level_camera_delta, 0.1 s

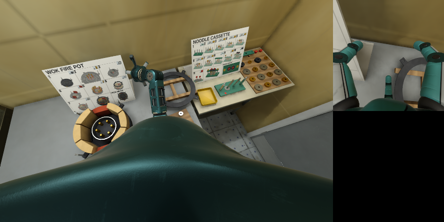R -172 594 533, -21 71 68, 97 24 5, 128, tips 0 -73 152, 62 36 153, -63 36 153. Base. Camera 752, 0 91 41, 100 0 0

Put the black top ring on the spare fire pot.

R491500496500500500500t500499500i501500500m500500500 B500500500
